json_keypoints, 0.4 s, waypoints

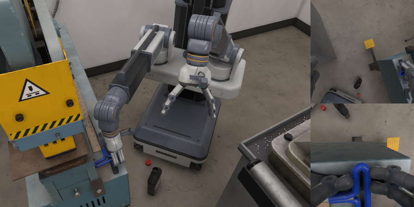R 703 -99 671, 4 5 -100, 69 73 6, 20, tips 0 -20 128, 12 17 129, -12 17 130. L 626 130 945, 41 8 -91, 40 -91 10, 126, tips 0 75 145, 12 -74 147, -12 -74 147. Camera 1143 193 1519, -65 -21 -73, -35 94 3
{"right": {"points": [697.8, -104.7, 790.4, 689.1, -113.5, 669.3, 716.4, -84.5, 671.9], "thumb": [0.0, -20.0, 128.4], "index": [11.5, 17.1, 129.4], "middle": [-11.5, 16.8, 129.8]}, "left": {"points": [576.9, 121.1, 1053.7, 655.4, 63.9, 952.2, 596.6, 196.8, 937.0], "thumb": [0.0, 75.1, 145.4], "index": [11.5, -74.1, 146.5], "middle": [-11.5, -74.1, 146.5]}}

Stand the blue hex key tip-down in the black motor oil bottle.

{"right": {"points": [695.5, -103.0, 801.2, 692.0, -106.3, 680.7, 709.0, -88.3, 682.2], "thumb": [0.0, -4.5, 120.6], "index": [11.5, 3.6, 123.6], "middle": [-11.5, 2.9, 123.8]}, "left": {"points": [576.9, 121.2, 1053.6, 655.4, 63.9, 952.1, 596.7, 196.8, 936.9]}}
